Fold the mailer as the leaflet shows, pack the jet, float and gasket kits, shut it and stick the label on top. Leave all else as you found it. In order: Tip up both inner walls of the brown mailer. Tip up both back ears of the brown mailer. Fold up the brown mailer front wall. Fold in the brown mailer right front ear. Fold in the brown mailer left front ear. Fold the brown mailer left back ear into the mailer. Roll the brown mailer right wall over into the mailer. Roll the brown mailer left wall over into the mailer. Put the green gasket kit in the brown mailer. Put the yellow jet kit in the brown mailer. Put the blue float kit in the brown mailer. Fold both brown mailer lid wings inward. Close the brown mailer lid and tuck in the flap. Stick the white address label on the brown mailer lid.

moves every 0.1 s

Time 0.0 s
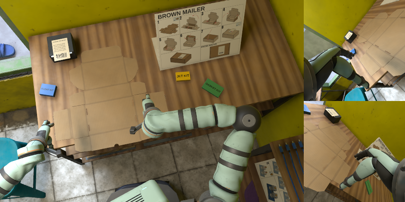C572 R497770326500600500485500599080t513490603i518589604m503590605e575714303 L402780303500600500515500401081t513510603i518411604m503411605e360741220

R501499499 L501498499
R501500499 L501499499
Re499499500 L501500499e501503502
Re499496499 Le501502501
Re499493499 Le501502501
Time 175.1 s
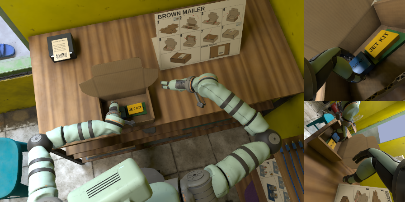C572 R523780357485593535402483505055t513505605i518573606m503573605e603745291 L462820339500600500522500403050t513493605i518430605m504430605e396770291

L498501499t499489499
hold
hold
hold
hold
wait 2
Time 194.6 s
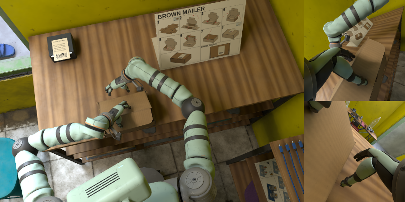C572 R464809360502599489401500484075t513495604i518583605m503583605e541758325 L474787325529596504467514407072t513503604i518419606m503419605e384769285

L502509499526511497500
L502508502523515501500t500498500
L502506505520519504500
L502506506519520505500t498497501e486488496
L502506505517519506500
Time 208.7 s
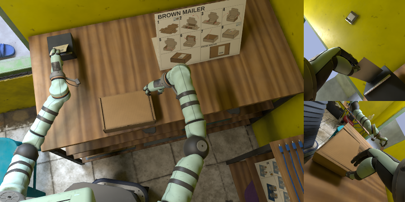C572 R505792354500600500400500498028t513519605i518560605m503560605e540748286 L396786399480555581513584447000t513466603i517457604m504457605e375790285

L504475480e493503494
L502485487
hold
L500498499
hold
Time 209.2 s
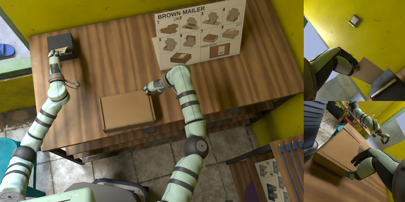C572 R504792354500600500400500498028t513519605i518560605m503560605e540748286 L397782395480555581513584447000t513466603i517457604m504457605e373791282

hold
hold
L499487498501501500500
L498475497501503499500
L495464494500507499500
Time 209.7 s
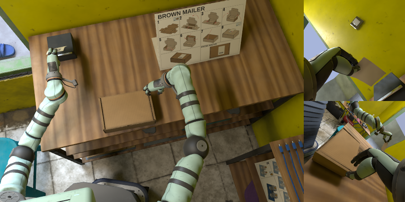C572 R504792354500600500400500498028t513519605i518560605m503560605e540748286 L397776395482554582512584447000t513466603i517457604m504457605e371791283

L492455490501511499500e469484505
L487450484501515499500e455477501
L483450476501518499500e445470495
L480454468501519499500e439464485
L479459461500519500500
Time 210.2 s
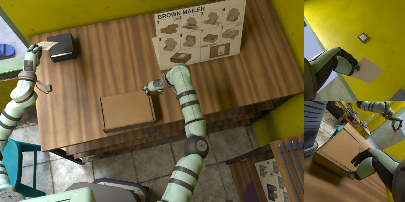C572 R504792354500600500400500498028t513519605i518560605m503560605e540748286 L389749382510553584496585447000t513466603i517457604m504457605e345777280

L480464456500519502500
L483469453499519503500
L489473451497520504500
L496477450496521505500
L509482452495523506500
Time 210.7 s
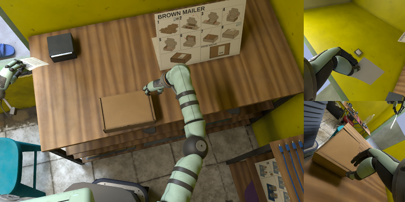C572 R504792354500600500400500498028t513519605i518560605m503560605e540748286 L384735356536559573470581450000t513466603i517457604m504457605e318745257

L521488456494523508500
L532495461493522508500
L539502465492522506500
L535506471494518504500
L529507478496513502500e517463507
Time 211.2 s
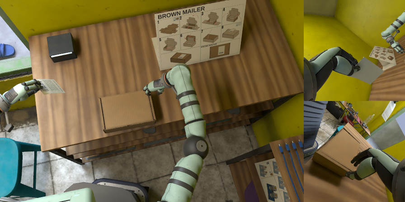C572 R505793354500600500400500498028t513519605i518560605m503560605e540748286 L403736337551571549443570457000t513466603i517457604m504457605e320712251

L527508481496512500500
L532512478497512499500
L539519474497513499500m500504498
L543524472497512498500
L544527471498510497500
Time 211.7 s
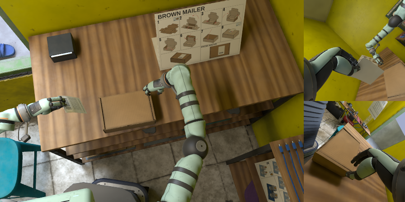C572 R504792354500600500400500498028t513519605i518560605m503560605e540748286 L424747324562572532437570466000t513466603i517457604m504457605e331698260

L539528472499507498500
L533526472500503499500
L527523474
L521520477501499500500
L515517481502498500500
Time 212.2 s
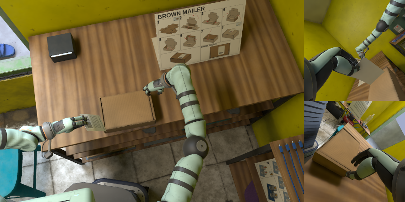C572 R504792354500600500400500498028t513519605i518560605m503560605e540748286 L440761311564571530437571468000t513466603i517457604m504457605e345696275

L511514485502498501500e514506516
L506510489e505509510
L503506493e500509506
L501503496500500500500
hold
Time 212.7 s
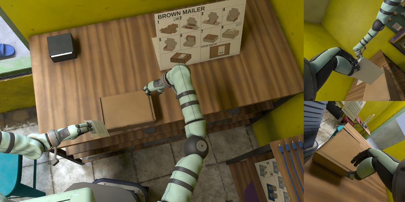C572 R504792354500600500400500498028t513519605i518560605m503560605e540748286 L442766307563571532437571468000t513466603i517457604m504457605e348699281

L500499498
hold
hold
B499500498
B497501495
B496501495
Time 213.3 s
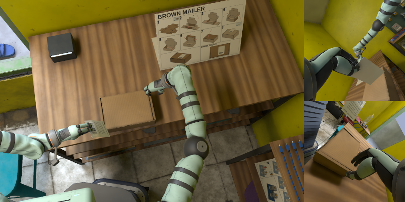C572 R505792353500600500400500498028t513519605i518560605m503560605e540748284 L442766307563571531437570468000t513466603i517457604m504457605e348699281

hold
hold
hold
hold
L493492501499500500500
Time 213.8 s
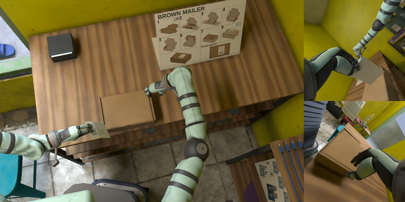C572 R506792352500600500400500499028t513519605i518560605m503560605e540748284 L443766306563571531436570468000t513466603i517457604m504457605e349699281

L483485501497500499500
L471481503495501498500
L460480506492500497500
L454483508489497496500
L453486509488495496500
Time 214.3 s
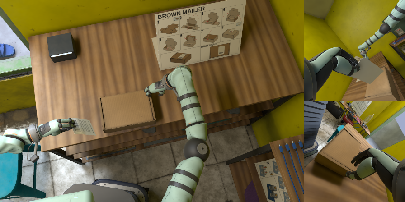C572 R505792352500600500400500499028t513519605i518560605m503560605e541748283 L425757308566571523440569459000t513466603i517457604m504457605e327705260

L455489511485491496500
L457492513483486495500
L461494522486481495500
L467495531492479497500
L479497531498482499500
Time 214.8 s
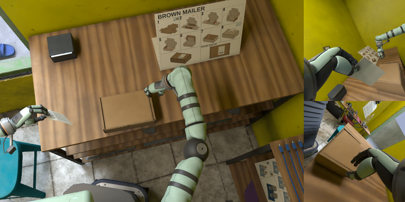C572 R505792352500600500400500499028t513519605i518560605m503560605e540748284 L402754320566571526462560430000t513466603i517457604m504457605e315721241

Re498500501 L494500527503488501500e495555511
L504501523505491501500e502551519
L505499522506491502500e506549520
L512501523508489503500e515563527
L526506525510484505500
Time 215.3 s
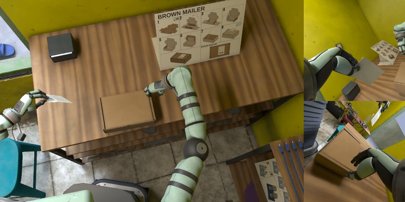C572 R505792352500600500400500499028t513519605i518560605m503560605e540748284 L402755335557569545476566429000t513466603i517457604m504457605e317751251

L541509521511481506500
L552509512510480506500
L557509503507480505500t499492497m499505497
L558509496505481505500
L558511491504482505500e586536520
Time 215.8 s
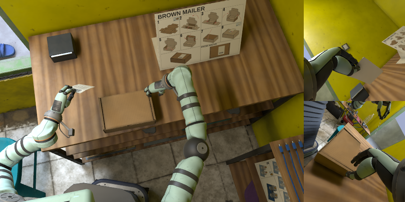C572 R506792352500600500400500499028t513519605i518560605m503560605e541748284 L428761343528565571494575434000t513466603i517457604m503458604e356791274

L558512489504482504500m501503498e581522512
L557512489504483503500e577514505
L556513490503485503500e572508499
L553513491503487503500e563502495
L548512491503489503500e553497494
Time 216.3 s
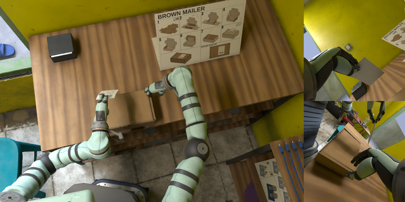C572 R506792352500600500400500499028t513519605i518560605m503560605e541748284 L459769339500560580509579440000t512466603i517457604m504457604e397798276

L541512492503492503500e543494494
L534511493503494503500e531491499
L526511495503496502500e521489505
L519510497502498501500e513490507
L513508498501499501500e508492506
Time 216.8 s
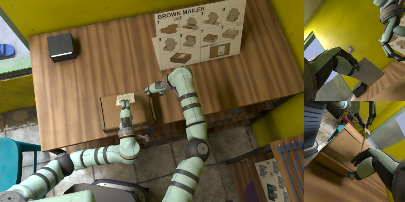C572 R506792352500600500400500499028t513519605i518560605m503560605e541748283 L477776336487555582511583446000t512466603i517457604m504457604e414794276

L507506498e504495505
L502504498e501498503
hold
hold
hold
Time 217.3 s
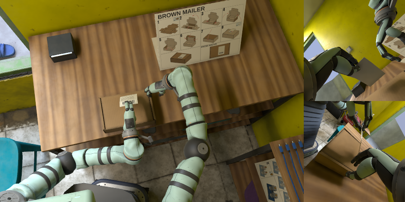C572 R506792352500600500400500499028t513519605i518560605m503560605e541748283 L479778336487555583511584446000t512466603i517457604m504457604e415792277

hold
hold
L498498500
hold
hold
hold
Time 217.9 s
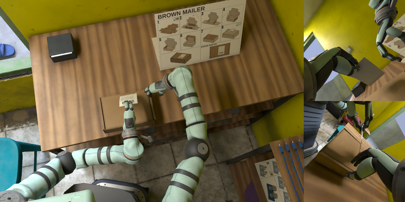C572 R506792352499600500400499499028t513519605i518560605m503560605e541748283 L479778336487555583511584446000t512466603i517457604m504457604e415792277

L499508499e498499503
L499518499e496499504
L499521499e496499504
L499520498500499500500e498498503
L499518496e499498502
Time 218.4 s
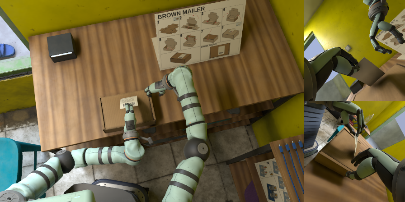C572 R506792352500600500400500499028t513519605i518560605m503560605e541748283 L479787336486555583511584447000t512466603i517457604m504457604e413792278

R497499498 L500515492500500500500e499499501
R485501497 L501514490e500500501
R471503495 L501515491e501500500
R458506494500499500500 L500516492e501499500
R450509494 L500516493e502499500
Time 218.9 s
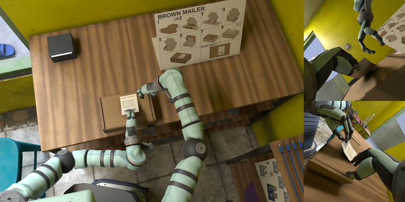C572 R495795350500600500400500498028t513519605i518560605m503560605e538751284 L480796332486554583511584447000t512466603i517457604m504457604e413792278

R452513494 L499513495e502499500
R460515495500499500500 L499510496e501499500
R473516496 L500508497e502499501
R484516497501499500500 L500506498t500494498i500504498m500503499e502498502
R493512498 Lt500498500i500501500m500501500e501497503
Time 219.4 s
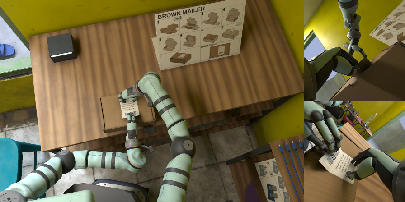C572 R476804348500600500400500497028t513519605i518560605m503560605e529756286 L480803330486554583511584447000t512466603i517457604m504457604e414792278

R498508498 L499499500t500501500i500499500m500499500
Rm500501500 L499498501t500501500i500498500
R500506499 L499497501t500502500i500498500m500498500e500496506
L499496500t500503500i500497500m500497500
Rt501501500i500501500m500502501 L499495499t500507500i500493500m500492500
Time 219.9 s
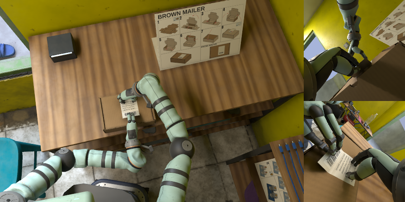C572 R476804348500600501400500497028t512518605i518559605m503559605e529756286 L480802330486554583511584447002t513469604i518455604m504455605e414790280

L500495498t499509500i500492500m500491500
Rt501502500i499501500 L500496497t499509500i500493501
Rm500502501 L500496495t499507500m500496501
Rt501502500 L501496492i500498501e502499500
Rt501502500i500501501 L502496487e503499499
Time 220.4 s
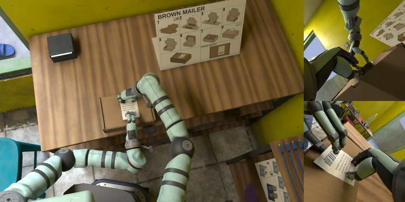C572 R476804348500600500400500496029t514518605i517559605m504559605e529756286 L480801329486554583511584447022t513480604i518446605m504446605e414790280

L503496483e504501497
Rt498503500i500502501m499503502 L504496480e505502495
Rt497502500 L505495477t500499500e506503493
Rt496502500 L504496479t500496500e506504492
L503496483t500495500e505504491
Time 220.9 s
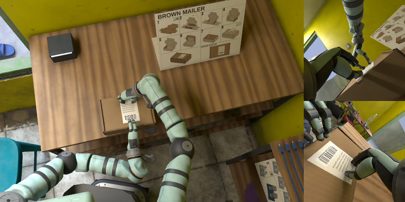C572 R476804348499600501400499497027t515519605i517559605m503560605e529757286 L482800320486554583511584447023t512481604i518446605m504446605e416792277

Rt496501499i500503500 L501497490e503503494
Rt496501499
Rt496500499
Rt496500500
Rm500503502
hold
Rt497499501i500503501 L500500501
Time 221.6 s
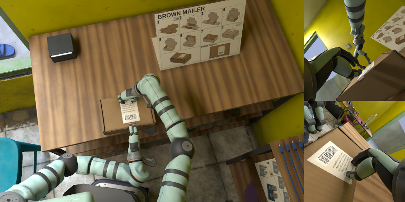C572 R475804348499600501400499497027t512520604i517560605m503560605e529757286 L483799316486554583511584447018t512476604i518446605m504446605e417792276

Rm501503502
Rt498498501
hold
L499499501
Rt497497500
R501502498499501499500t497496500 L496496498t500506500i500494500m500494500
R502495496499503499500 L489490493t500511500i500488500m500488500
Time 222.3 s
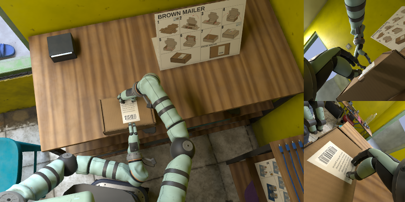C572 R476804348500600500400500498030t511519605i517561606m504561606e529756286 L482799316486555583511584446023t512478604i518443605m504443605e416793276

R503490487t500498500i501502500m500503501 L482485491t500516500i500483500m500483500
R505490471t502500500i500499500m500501500 L476481494t500517500i500483500m500484500
R504496468t502501500i500498499m499498499 L470478498i500488500m500488500e474506503
R502506481500500500500 L466477501e471507502
R501510493t501501500 L466478504
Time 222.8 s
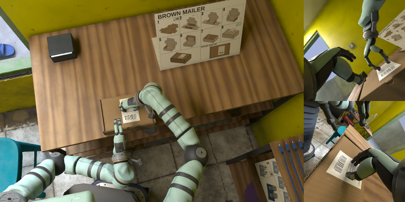C572 R478803338500600501400500500030t512518605i518560605m503561606e541758280 L469789314487555583511584446059t512496604i518424606m504425606e404796277

R499509498 L467481505
R499501499 L476486503
R500493499 L489494501
R502488491 L498498500
R504487478
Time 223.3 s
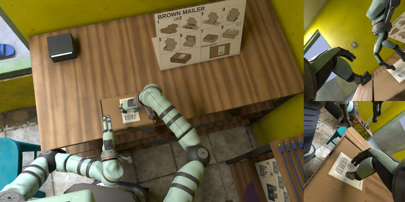C572 R478802335500600500400500500029t512518605i518560605m503560606e543758279 L459783316487555583511584446061t512497604i518424606m504424606e395797279

R504494474
R502503480
R501509488
R500510495
R499508499
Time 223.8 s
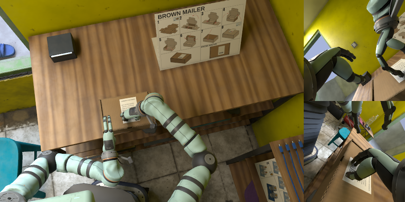C572 R480805327500600500400500500029t512518605i518560605m503560605e549760274 L459783316486555583511584447061t512497604i518424606m504424606e396797278

R499505500
R500504500
Rt500501500
R500504500
Rm501501501
hold
R501498500500501500500t500495500i500506501m501508501 Lt500505500i500495500m500495500
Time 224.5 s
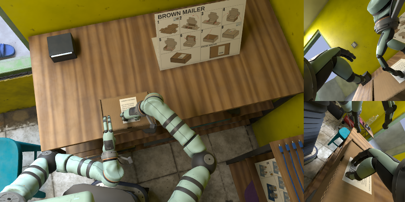C572 R479805328500600500400500500029t513518605i518560605m504559605e549760274 L459783316486554583511584447061t512497604i518424606m504424606e396796279

R503487500500502501500t500487499i500512500m500515500 Lt500511500i500489500m500489500
R508473502500502502500t500482499i500516500m500520499 Li500492500
R516463505500502502500t500481500i500518500m499519499 Lt501507499i500494499
R525462508500502502500t500483500i500517500m500516500
R533467511500502503500
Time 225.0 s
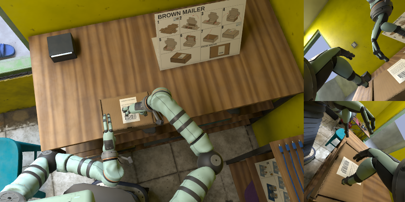C572 R487791330497600500400497504073t513497605i518582606m504583605e554753273 L459783316486555583511584447081t513508604i518415606m503413606e396797279

R535475513500502503500m500504500 Lt500501500
R533483513500502502500
R527488510500502502500 Li500496499
R520491507500503502500
R512494504
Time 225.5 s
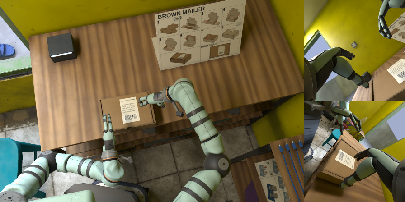C572 R503783337492600500401492508080t513492604i518587605m504587605e558748271 L459783316486555583511584447081t513509604i518414605m503413606e396797278

R504497501
hold
hold
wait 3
R498498499 L499498498
hold
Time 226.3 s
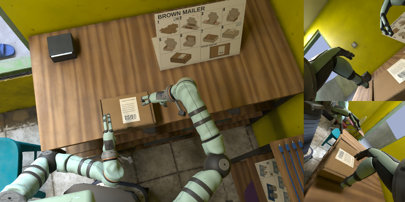C572 R505782338492600501401492508080t513492604i518587605m504587605e558748271 L459783316486555583511584447081t513509604i518413605m503413606e396797278

hold
hold
hold
hold
hold
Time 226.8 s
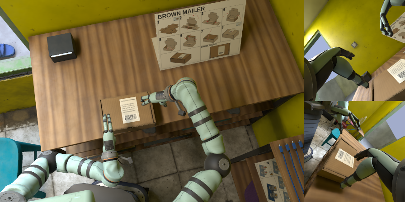C572 R505782338492600501401492508080t513492604i518587605m504587605e558748271 L459783316486555583511584447081t513509604i518413605m503413606e396797278

hold
hold
hold
hold
hold
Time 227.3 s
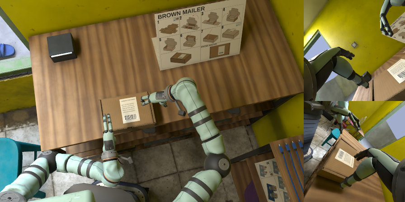C572 R505782338492600501401492508080t513492604i518587605m504587605e558748271 L459783316486555583511584447081t513509604i518413605m503413606e396797278

done
